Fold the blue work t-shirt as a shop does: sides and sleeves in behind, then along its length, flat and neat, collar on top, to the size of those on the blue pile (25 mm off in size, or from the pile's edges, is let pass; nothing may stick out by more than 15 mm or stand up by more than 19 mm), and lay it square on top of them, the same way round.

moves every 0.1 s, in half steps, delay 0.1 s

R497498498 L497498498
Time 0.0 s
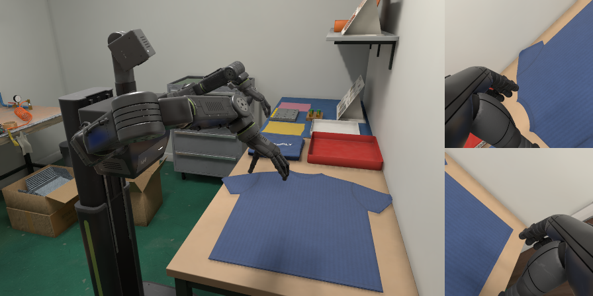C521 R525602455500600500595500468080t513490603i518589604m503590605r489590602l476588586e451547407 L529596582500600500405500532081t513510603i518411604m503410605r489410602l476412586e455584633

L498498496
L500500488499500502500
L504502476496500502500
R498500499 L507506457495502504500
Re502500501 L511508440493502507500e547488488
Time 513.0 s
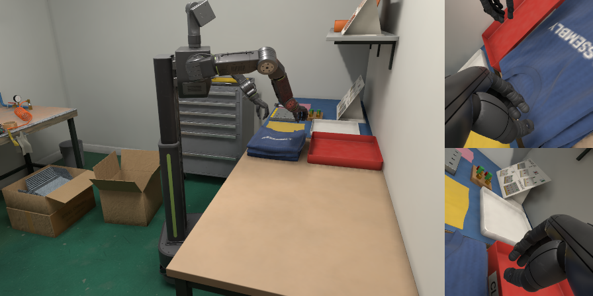C521 R600635684522595521571470564008t513529604i517549605m503551605r490549602l477551592e543545618 L553640717500600500405500532009t513471604i518450605m503449605r489451602l476449592e504574792

R509534556497532501500t500505499i500497499m500499500r500498500l500498500e502538578 L507524507t500496499i500502499r500502500l500502500
R506536552498530503500t500502500i500498500m500496500e498540575 L506524506t500499500i500501500m500501500
R506536549498528503500t500503499i500497499m500499500r500496500l500496500e496542572 L507524504t500496500i500504500m500505500r500503500l500503500
R505536544497526505500t500499500i500500501m500499500r500499500l500498500e491542568 L507522504r500505500l501505500
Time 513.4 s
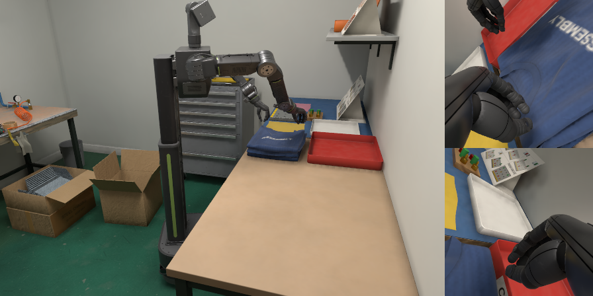C521 R602641693524596515581472551002t513533604i517547605m503549605r490547602l477549592e543550631 L554645718500600500405500532006t513469604i518451605m503450605r489453602l476451592e504575791

R506532542497526505500t500503500i500496500m500495500r500496500l500495500e489544564 L505520503t500496500i500505500m500505500
R505530537497524508500t500502501i500496500m500495500e487542556 L505518503t500496500i500505500m500505500
R502528533497520508500t500503501m500495500e487544549 L503518502t500499500i500501500m500501500
R501526527497518508500t500501500m500499500e485540541 L503516502t501494498i499504498m500502499
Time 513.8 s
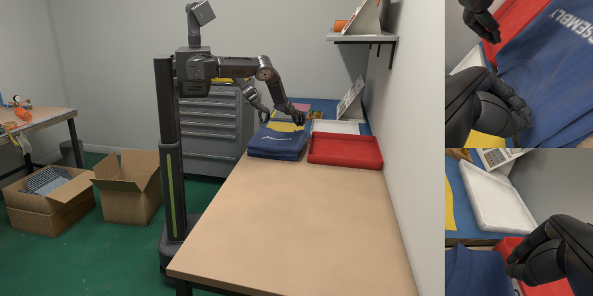C521 R604647700522597510589476539000t513534605i517544606m503545605r490543602l477544592e542557641 L555648719500600500405500532000t513466604i518456606m503456605r489457602l477456592e504577791

R502524523498516506500t500507497i500495498m500498499e484538535 L502514501t501488495i499507497m500503498
R500516514t501513495i499492497m500496498e490530527 L500510500t501487495i499508497m501504498
R500508507499506502500t501513495i499491497e492518519 Lt501497499i500503499m500501500
Rt501503499i500496499m500499500e496510509 Li500503499
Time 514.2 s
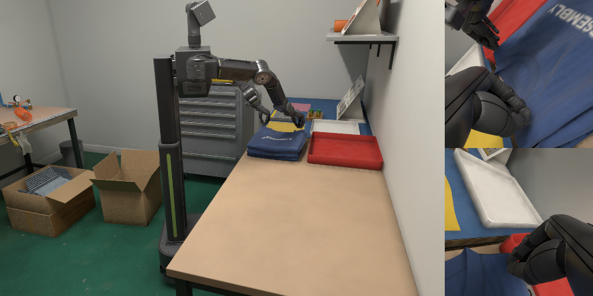C521 R604650703519598507592480532000t512537604i517543605m503542605r490543602l477543592e540562647 L556651720500600500405500531000t512463603i517456605m503458604r489458602l477456592e504578790

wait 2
Li500503499
Ri499497499
hold
R496498495
hold
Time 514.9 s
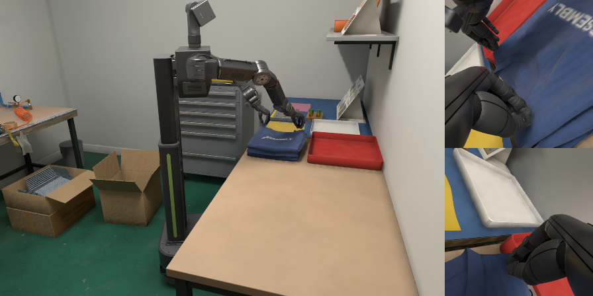C521 R604651704519598506593480532000t512536604i518543606m503542605r490543602l477543592e539563648 L556651720500600500405500531000t512464604i518456606m503458605r489458602l477456592e504578790

hold
L499498497
hold
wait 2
R497518498 L497518498
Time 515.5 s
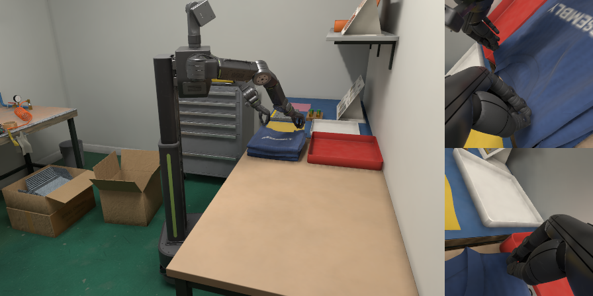C521 R604651703519598506593480532000t512536604i518543606m503542605r490543602l477543592e539563647 L556651720500600500405500531000t512464604i518456606m503458605r489458602l477456592e504578790

R497536498e492550497 L497538498
R498548496i500497499e489568495 L496548499
R502544494t500503499e488568492 L496544499r500504500l499503500
R504534493i500496499r500498500e488556497 L492534502t501492497i499506498m501502499l500504500
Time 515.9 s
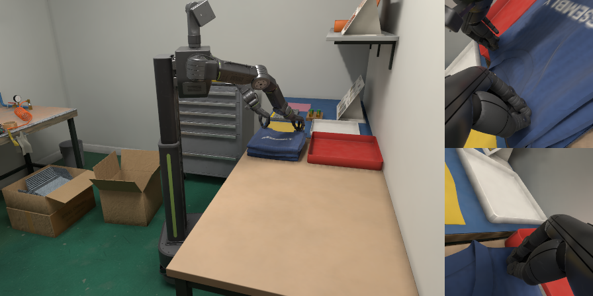C521 R604656703519598506593480532000t512536604i518543606m503542605r490542602l477543592e539569647 L556656720500600500405500532000t512464604i518456605m503458605r489458602l477456592e504580789

R506524494t501508497i499493498m500498499r500496500l500496500e487546498 L487524501t502486495i499508497m501503499
R509514494t502514494i499490496m500497498 L486516503i499508497
R509508494 L486510503
L489510502i499509496m500503498
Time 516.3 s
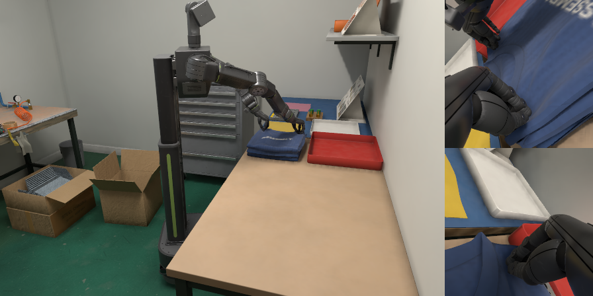C521 R606660703519598506593480532000t512537603i518542605m503541604r490539602l476540592e537576646 L555660720501600500405501532000t512460603i518456606m504458605r489461602l477460592e504582789

R503504495
hold
Li498510496
hold
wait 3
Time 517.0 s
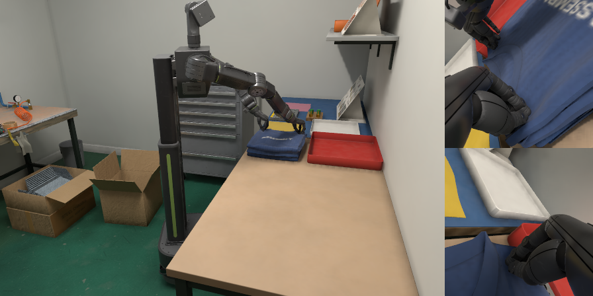C521 R606660703519598506593480532000t512538603i519542605m503541604r490538602l477539592e536577647 L554660720501600500405501532000t512459603i518455606m503457605r489461602l477460592e503582789

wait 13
R501498496 L494502501
R501490496e503500488 L494496501
R501478496e509492479 L496482499
R498464496e514484471 L496468499
R497450498e516476465 L497452498500500500500
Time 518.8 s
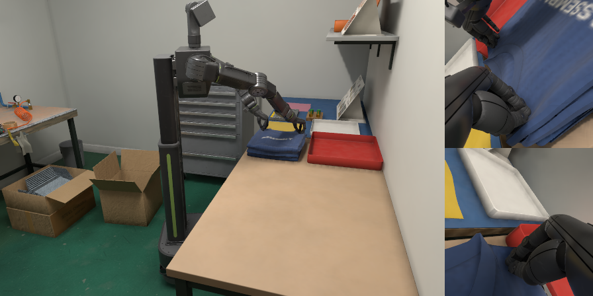C521 R607659702519598506593480532000t512538603i519542605m503541604r490538602l477539592e537577645 L554658720500600500405500531000t512459603i518455606m503457605r489461602l477460592e503582789

R495444497e516476465 L497448498
R495458497 L497460498
R497476498
L498492499
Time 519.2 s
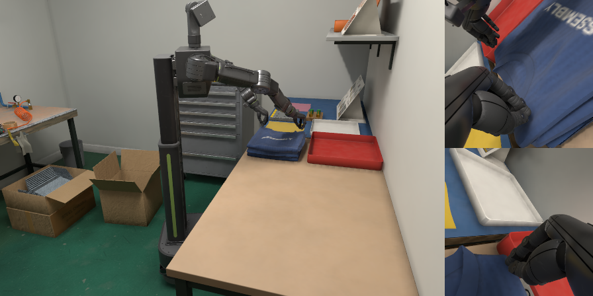C521 R606651702519598506593480532000t512538603i519542605m503541604r490538602l477539592e540573639 L554651720500600500405500531000t512459603i518455606m503457605r489461602l477460592e502578791

Rr500504500l500503500
Rl500504500 Lr500496500l500496500
hold
R488500485t502504499i498496498m501500500 L495498482t502494497i499508497m500503499r500497500
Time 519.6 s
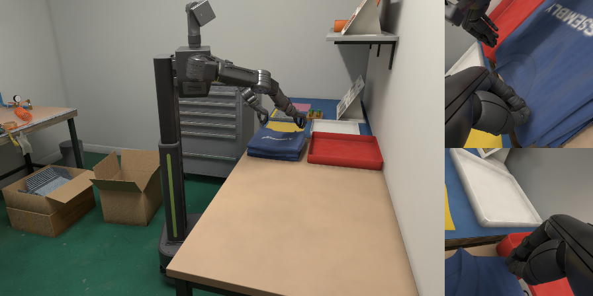C521 R607651703519598506593480532000t512538603i519542605m503541604r490542602l477542592e540572639 L554651721500600500405500531000t512459603i518455606m503457605r489460602l478458592e502578791

R476500463t501501500i499498499m501500501e506510447 L490500453t501502500i500504499m500501500
R467506440e506520415 L485504425
R462514427e501526405 L481512409i500503499
R468526436 L483522420i500503499
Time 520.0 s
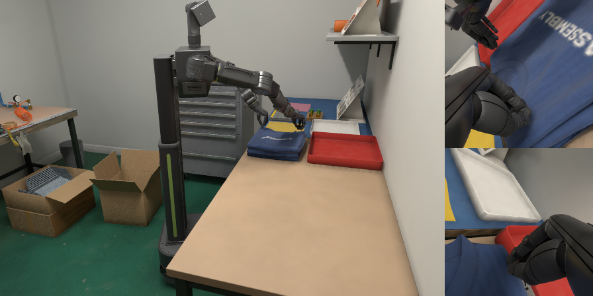C521 R603651697519598506593480532000t512536604i518543606m504542605r490542602l477543592e541573632 L552651713500600500405500532000t512462603i518456606m503458605r489458602l477456592e505580789

R477538459 L488534449
R489542483 L490540479
R499540494 L489540498t500499499
R507532497r500498500 L486534503t500497499i499504499r500504500l500504500
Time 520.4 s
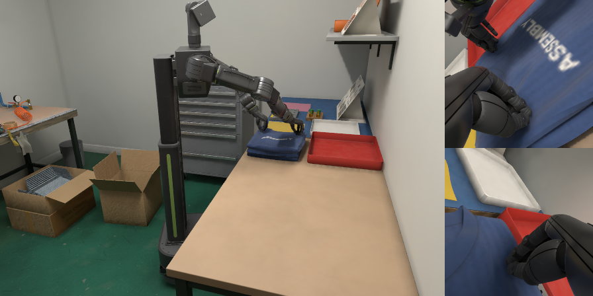C521 R600657690519598507593480532000t512536604i518543606m504542605r490542602l477543592e540578623 L551657705500600500405500531000t512462603i518456606m503458605r489458602l477456592e509587782

R512522493t501508497i499494498m500498499r500496500l500496500 L485522505t501491497i499507498m500502499e497506501
R512514493t502514495i498491497m500497498 L486514503t502488495i499509496m500503498
Ri498491496 L489508502
R505502496t502513495 L494502501t502489496i498509496
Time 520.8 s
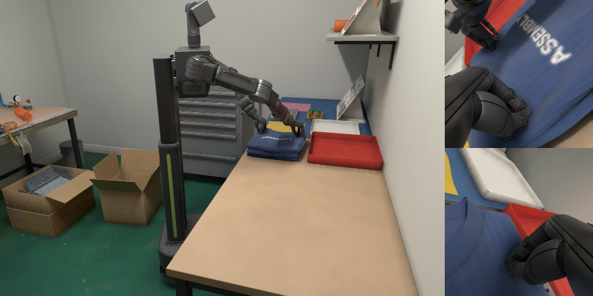C521 R602660690519598507593480532000t512537604i517542606m504541605r490539602l476540592e539581625 L549660706501600500405501532000t512460602i519456606m503458605r489461603l477460592e509588781

R503492495i500490496 L496492502
R503476495 L497478501
R502460497e510466488 L497460501
R491450485 L495452482
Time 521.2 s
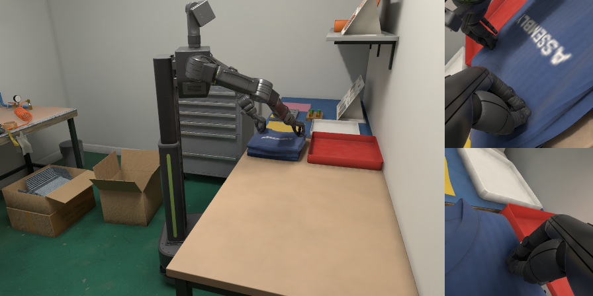C521 R603658689519598506593480532000t512538604i519542605m504542605r490538602l476539592e539580625 L549658706500600500405500531000t511459602i518455606m503457605r489462603l477460592e509588782

R476450460 L489454455
R464468438 L485472428
R458494422 L484492411e543528435
R464518431 L487514422
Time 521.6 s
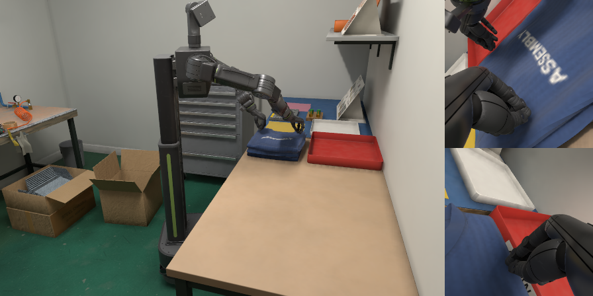C521 R599652684520598506593479532000t512538603i519542605m504542605r490538602l477539592e540574617 L547652699500600500405500532000t511459603i517455606m503457605r489462602l477460592e511587780

R475536457i498492497r500504500l500504500 L490532450t502494498i500508497m501503499r500496500l499497500
R489542481 L492542480t501502500i500504499m500501500l500496500
R499542494t502507498i498495498m500498499 L489540498i500503499
R507532497t501502500i499496499m500499500r500497500l500499500 L488532504
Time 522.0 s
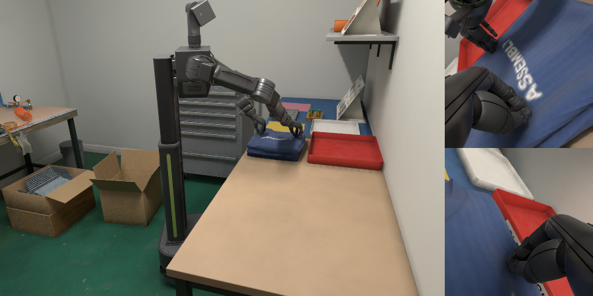C521 R596657676519598507593480532000t511538603i518542605m504542605r490541602l477543592e538577609 L546657691500600500405500531000t512461603i518455606m503457605r489459602l477457592e515592771

R511522495t502507497i499493497m500498499l500497500e501510517 L485522505t501498499i500505499r500504500l500504500
R511512495t503514494i499490496m500496498e503502514 L486514503t502492497i499508498m501503499
Re502502511 L489508502t502489495i499510496m501503498
R507502497 L493502503t502489496i498510496m501504498
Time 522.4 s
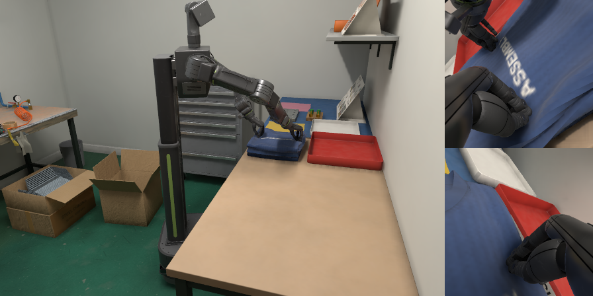C521 R597660676519598507593480532000t511538603i518542605m503541604r490538602l476540592e538579611 L544660691501600500405501531000t512460602i519456606m503458605r489461603l477460592e514595771

R505492496 L496492502
R504476498 L497476501
R502460497 L498458499t503489496i499507497e512478508
R496448492 L497450491
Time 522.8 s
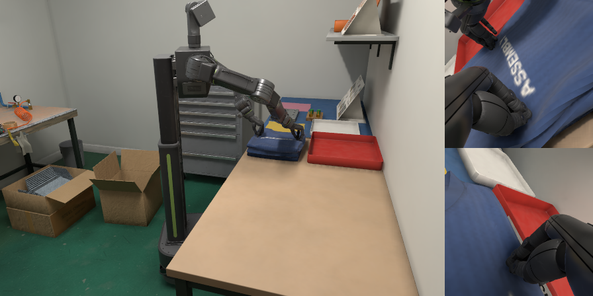C521 R598658676519598506593480532000t511538603i517541605m503541605r490538602l476540592e538578610 L544658692500600500405500531000t511460603i518459605m503457605r489462602l477460592e513594772

R485446478 L494450477i499507497m500505498
R482458476 L493462471t503489496i499507497
R487474480 Lt503488495i499508497
L498490489m501505498
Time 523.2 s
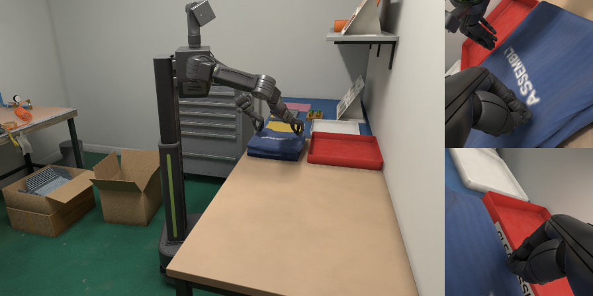C521 R596651673519598506593479532000t511538603i517541605m503541605r490538602l476540592e539573605 L543651689500600500405500532000t511460603i518460605m503458605r489462602l477460592e516592771

Rt503510496i499493497m501497499r500504500l500504500 Lt502502501i499499500m501501499r500496500l500496500
Lt501504501i499498501m500501500
Rt503511496 Lm500501500
Rt502505498i500496498m500498499 Lt501501500m500501500
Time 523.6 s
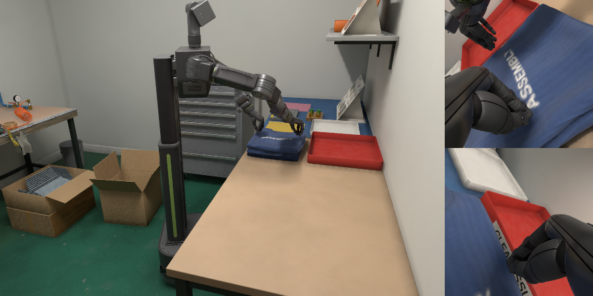C521 R596650672519598506593480532000t511538603i517542605m503542605r490541602l477543592e539572604 L543650688500600500405500531000t511462604i518458605m503457606r489459602l477457592e517592770

Rt502502499i501497499m500499499 Lt501500500i500501500
Ri501497499 Lt501499500
R499500502t501502499i500497499m500499500
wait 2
Lt500501499
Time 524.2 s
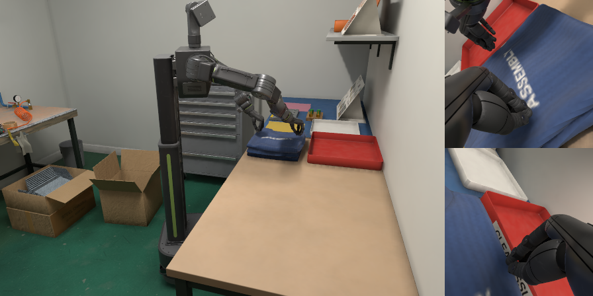C521 R596650672519598506593480532000t511537603i518543606m503542605r490542602l476544592e539572604 L543650688500600500405500532000t511461603i519457606m503457606r489458602l477457592e517592770

Ri500498499
Rt501502499m500499499 Lt500500499m500501499
R496498495 L498500496t500498499i500502499
R489500481 L493502478
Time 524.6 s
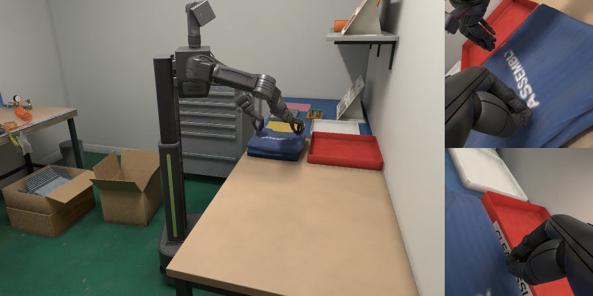C521 R596650673519598506593480532000t512537603i519543605m503542605r490542602l476544592e539572604 L543650688500600500405500532000t511462603i519458606m503458606r489458602l477457592e517592770

R476504463e490498467 L488506456
R469514449e485500457 L485510440i500501500
R467522445 L485518435
R477534459 L488530453t500499500
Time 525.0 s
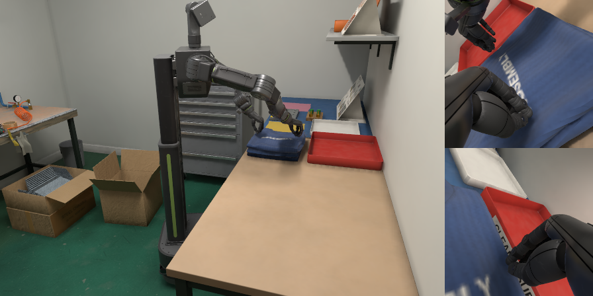C521 R594651668519598506593480532000t512537603i519543605m503542605r490542602l476544592e537572600 L542651683500600500405500532000t511461602i519458605m503457606r489458602l477457592e518595765

R487542477 L490540475
R498544492 L492540495e493514488
R504538498 L489536502e493510496
R509526497t501507497i499494498m501498499r500496500l500496500 L487526506t501493498i499505498m500504499r500504500l500504500
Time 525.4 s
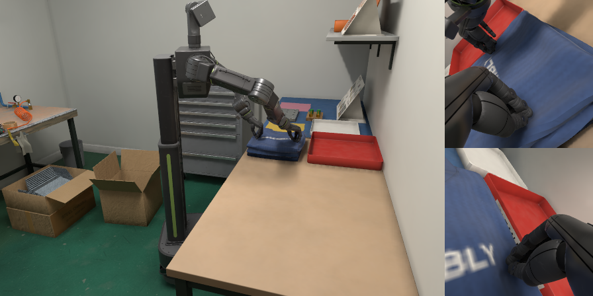C521 R591657663519598507593480532000t512537603i519543605m503542605r490542602l476544592e535575596 L541657676500600500405500531000t511461603i519458606m503457606r489458602l477457592e518599759

R511516495t502513495i499491497m501496498 L485518505t502488496i499508497m500505498
R509508497t502513495i499491497 L488510504t502488496i498508497
R507506497 L491506503i498508497
R504498498i497492497 L495498504t502490496i497507497
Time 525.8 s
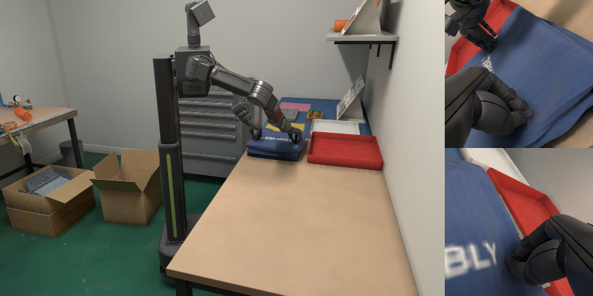C521 R592660662519598507593480532000t512538603i520541605m504541604r490538602l476540592e535577598 L539660677501600500405501531000t511458602i520459605m502458606r489462603l477460592e518600759

R504486498t502512496 L496486502t503490496m502506498
R504468498 L496468502t503489496i497507497m502506497
R498454496 L498454496i498508497
R484450477t503512495e498460467 L493452474m501507497e523484479
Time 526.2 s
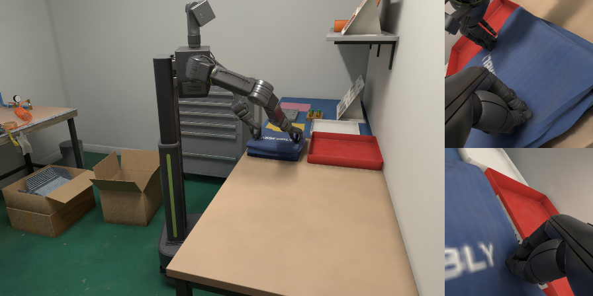C521 R593659662519598506593480532000t511539603i518541605m504542605r490538602l476540592e535576597 L539658677500600500405500532000t511458603i518460605m502457606r489462603l477460592e518599759

R470456454t503512495i499491496m500496498 L491460448e555462445
R461480436 L487482429e565456419
R461506431i498491496 L489504426t503488496e557464410
R472528448t502503499i498498499m500498499r500502500 L492526447t502504502i499498501m501500499r500497500l500498500e530486433
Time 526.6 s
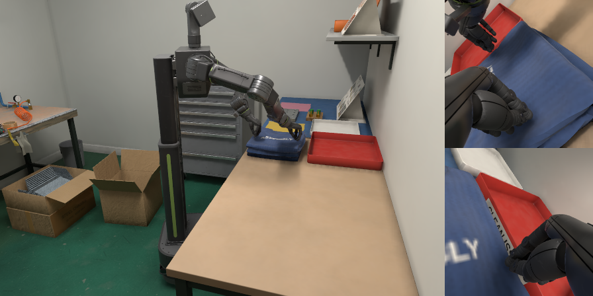C521 R590652657520598506593479532000t511540603i519540605m504542605r490538602l476540592e533571590 L537652671500600500405500532000t511458603i518460605m502458606r489462602l477460592e524595753

R484540473t503509497i498495498m500496499r500505500l501504500 L494538472t501505501i500498501r500496500l500496500e508504462
R496542492t503511496i499493497m500496498 L492540495t501505500
R506536499t502504499i499494498m500497499r500501500l500502500 L489536505
R508528498t503507497i499491497m501496498r500497500l500497500 L486526507t502498499i500505498m501506499r500502500l499500500
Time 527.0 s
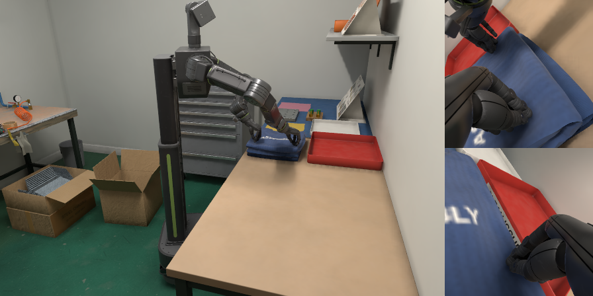C521 R587657650519598507593480532000t511540603i518542606m503542606r490541602l477542592e530574585 L537657664500600500405500531000t510460604i519458605m503457606r489459602l477457592e527594744

R512518496t503512495i499489496m501495498 L485518505t502490498i499508497m501507498r500504500l500503500
Rm501496498 Lt503485495i498510496m501508497
R507506497m500496498 L491506503t504484495m501508496
R504498498 L493498503
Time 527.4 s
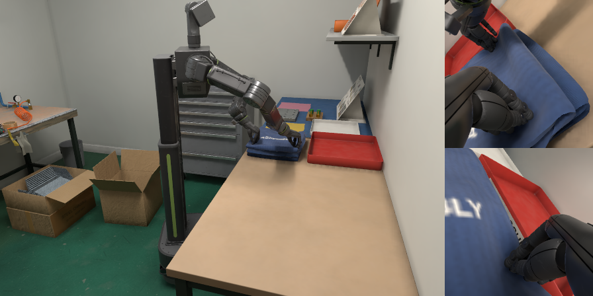C521 R588660650519598507593479532000t512540603i520538604m504540604r490538602l477540592e530576587 L535660665501600500405501531000t511459604i519462604m503458607r489461603l477459592e526596744

R501486498 L494486501
R501468498 L494468501e513478502
R498454496m501497499 L497454498t503486494m501508496e536444485
R484450480 L496452481e549424458
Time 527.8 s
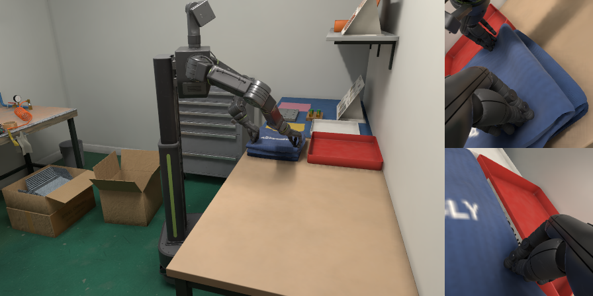C521 R589659649519598507593480532000t511540603i520538604m503540605r490538602l477540592e530575586 L534658665500600500405500532000t512458604i520462604m503459606r489462602l477460592e527595745

R473458461m501496498 L495462461e548424434
R465480444 L493482445e529456426
R463506440 L494504441e512486431
R471528457t501497501i498503501m500501500r499502501l500501500 L494524458t501506502i497497501m501497500r500496500l500497500
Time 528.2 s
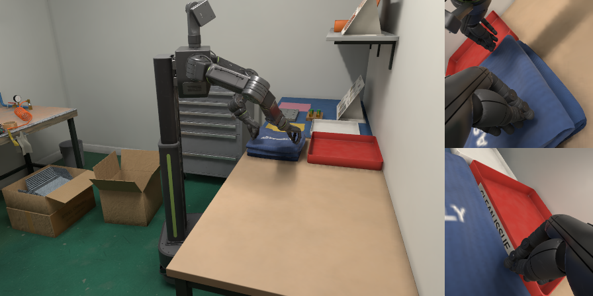C521 R586652644520598506593479532000t512540603i520538604m503541605r490538602l477540592e527569580 L534652660500600500405500532000t512456603i520462604m502461606r489462602l477460592e534585736

R484540477i498504501r500504500l500504500 L495538478t500508502i498496501
R497542493t503513495i497494497m501495498r500502500 L495540497
R506538499i498491496r500498500l500499500 L489538505
R510526499 L486528507t501496499i499506497m501505499r500503500l499502500
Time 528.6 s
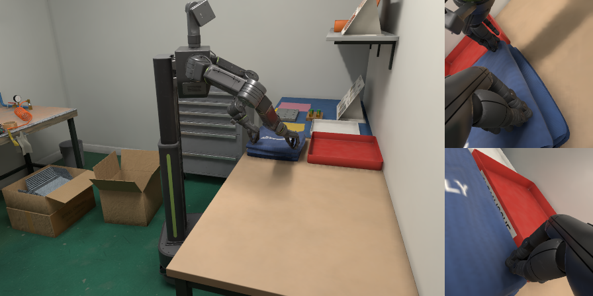C521 R583657638519598507593480532000t510539604i518539604m503543606r490541602l477542592e523573576 L533657654500600501405500531000t511458603i519459605m503459605r489459602l477457592e533587730

R511518498 L484518506t502489496i499509496m501506498l500503500
R509510497 Lt503486495i498510496m501507498
R507508497 L491504503
R504500498 L496496502
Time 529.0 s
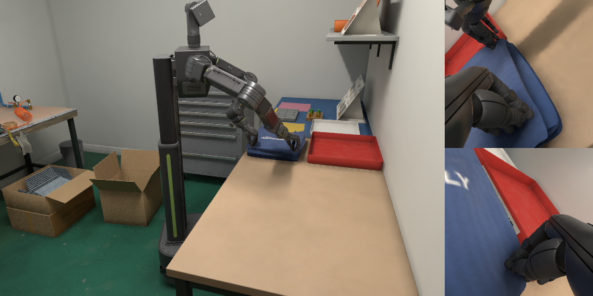C521 R585660638520598507593479532000t511540604i519537604m504541605r489538602l477540592e524575578 L531660655501600500405501532000t512457604i520461604m503460606r489461603l477459592e532589730

R503488499e507484500 L496486502e507488500
R501470498 L499468502m501506497e516472498
R498454499 L497454501t502486494e524450489
R492446495 L497446493e526438479
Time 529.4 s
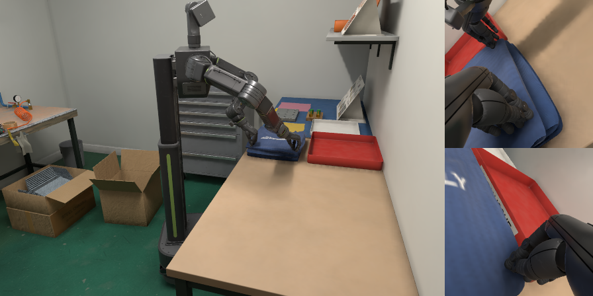C521 R585659638519598507593480532000t511540604i519537604m504542606r490538602l477540592e524573577 L531658655500600500405500532000t512457604i520461605m503461606r489462602l477460592e532588730

R487448491 L496452488e524436470
R487462491 L498466489
L498482492
Lt500503501i498499500m500500499r500499500
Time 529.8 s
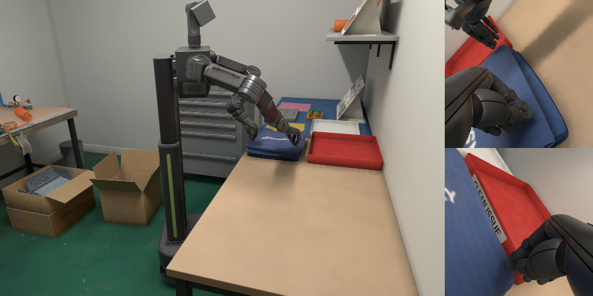C521 R584650636520598507593479532000t511540604i519537604m504542606r490538602l477540592e523567574 L531651653500600500405500532000t512457604i520461605m503461606r489462602l477460592e536579726

R499498502t502497501i499504502m499500499r500504500l500502500 Lt500506501i498498501m500497499r500496500l500496500
Rl500504500
Rm500499499
Rt502500500i499500500m501497499 Lt501505500i501500500
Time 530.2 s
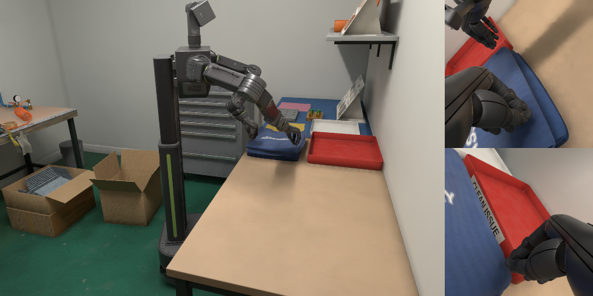C521 R584650636519598507593480532000t510540604i518540605m503544606r490541602l477541592e523566574 L531650653500600500405500531000t511458603i518459605m503459605r489459602l478457592e537578725

Lt500504500
R498498503t502499500i500501501m500498499
Rt502498500i501502501 Lt499502500m499500501
Lt499503500m499499501
